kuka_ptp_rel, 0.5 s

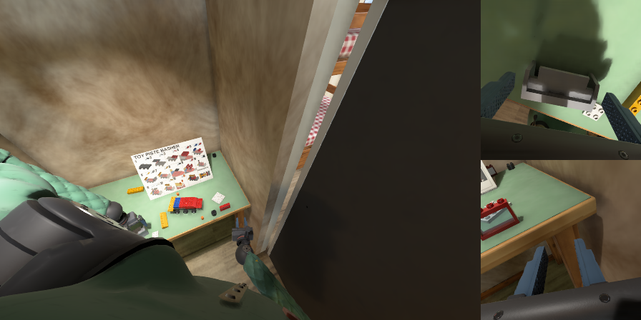R joints 2 13 -64 93 -60 -35 79, 504 210 -7, 82 47 -33, 48 -88 -5, 35. L joints 8 99 -84 116 41 -22 115, 186 678 63, 0 0 -100, 89 -45 0, 110. Torso joints 900. Base. Head 25 45. Camera 128 41 912, 64 30 -71, 42 -91 0

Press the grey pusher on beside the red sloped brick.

R: PTP_REL {A1 -0.04, A2 0.06, A3 0.02, A4 0.07, A5 -0.07, A6 0.03, A7 0.08}
L: PTP_REL {A1 -0.28, A2 -2.10, A3 -0.09, A4 -2.00, A5 -0.46, A6 0.21, A7 0.24}
L: GRIP(69.8)
